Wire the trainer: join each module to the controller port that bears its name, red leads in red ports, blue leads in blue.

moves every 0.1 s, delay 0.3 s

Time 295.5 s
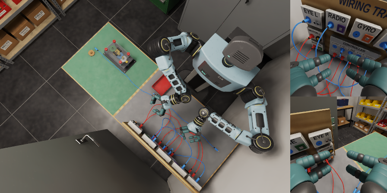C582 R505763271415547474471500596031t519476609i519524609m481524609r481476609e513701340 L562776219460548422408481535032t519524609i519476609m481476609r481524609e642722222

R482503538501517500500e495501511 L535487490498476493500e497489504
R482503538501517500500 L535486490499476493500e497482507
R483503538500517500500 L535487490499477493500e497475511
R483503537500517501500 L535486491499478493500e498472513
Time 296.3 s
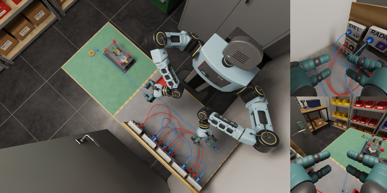C582 R492765297412547509510500599031t519476609i519524609m481524609r481476609e508702350 L587768212512548413401497484032t519524609i519476609m481476609r481524609e642712226

R499500506501503500500 L506498500
hold
hold
hold
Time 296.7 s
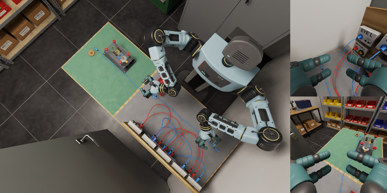C582 R489766304413547517520501598031t519476609i519524609m481524609r481476609e506703354 L593766210526546415404501471032t519524609i519476609m481476609r481524609e641706230

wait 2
L506508499500497500500
L512518497500494500500
L520532495500491500500
L527543494500488500500
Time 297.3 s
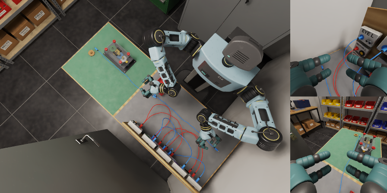C582 R489766304414547519521500598031t519476609i519524609m481524609r481476609e506703353 L593766210527546416405501470032t519524609i519476609m481476609r481524609e641705230

L532551493501485500500
L534555492501483500500
L535557492500483501500
L536557492500483501500
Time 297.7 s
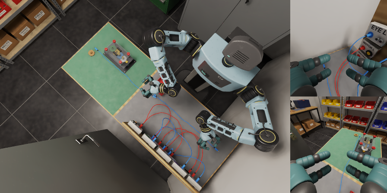C582 R489766304414547519521500598031t519476609i519524609m481524609r481476609e506703353 L599775209535546418408501461032t519524609i519476609m481476609r481524609e640710227

L536558493500483501500
L535557493501483500500e499532492
L533556492501485500500
L530554492501487501500
